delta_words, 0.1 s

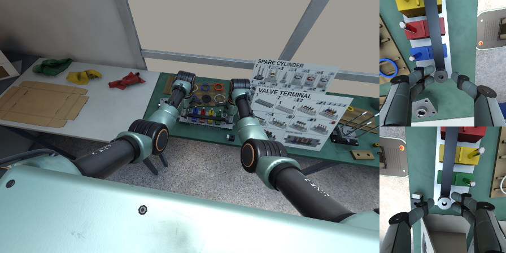R 204 698 459, 0 100 0, 2 0 100, 32, tips 0 -25 145, 12 24 147, -12 24 147. L -16 697 497, 0 100 -1, -34 -1 -94, 32, tips 0 25 145, 12 -24 147, -12 -24 146. Base. Camera 788, 0 86 50, 100 0 0

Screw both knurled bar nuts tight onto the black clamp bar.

R right 1 away 1 ccw 28 close 2t500501500i500497500m500498500 L right 1 away 1 ccw 28 tipleft 1 close 2t500498500i500502500m500502500 B500500500
